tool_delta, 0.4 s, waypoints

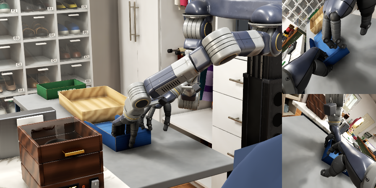R 39 546 1617, -20 97 -13, -83 -23 -50, 65, tips 15 2 124, 21 71 125, 4 92 125, -12 93 122, -27 91 108. L -52 588 1558, 0 100 1, 44 1 -90, 1, tips 17 -41 122, 21 -58 125, 4 -58 124, -12 -57 122, -27 -58 109. Base. Camera 1466, -1 25 97, 100 2 0

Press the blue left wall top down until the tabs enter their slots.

R498505504503499501506t500500500i499516501m500500500r500500500l499503499 L499502506499500500499t500492498i500506498m500502499r501502500l500500500 B500500500
